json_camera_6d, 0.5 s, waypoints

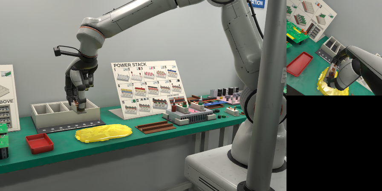R -252 27 976, 0 97 23, -53 -19 82, 63, tips 21 24 177, 33 108 178, 9 108 178, -14 60 79, -31 59 72. Base. Camera 398, 2 -97 -22
{"arm": {"position": [-0.252, 0.027, 0.976], "rotation": [-0.846, 0.122, -0.519, -0.533, -0.194, 0.823], "gripper": 0.063, "thumb": [0.021, 0.024, 0.177], "index": [0.033, 0.108, 0.178], "middle": [0.009, 0.108, 0.178], "ring": [-0.014, 0.060, 0.079], "little": [-0.031, 0.059, 0.072]}, "base": [0.000, 0.000, 0.000]}

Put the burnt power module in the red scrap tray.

{"arm": {"position": [-0.354, 0.050, 0.919], "rotation": [-0.838, 0.111, -0.534, -0.545, -0.193, 0.816], "gripper": 0.048, "thumb": [0.022, 0.042, 0.174], "index": [0.033, 0.098, 0.177], "middle": [0.009, 0.098, 0.176], "ring": [-0.014, 0.060, 0.079], "little": [-0.030, 0.059, 0.072]}, "base": [0.000, 0.000, 0.000]}
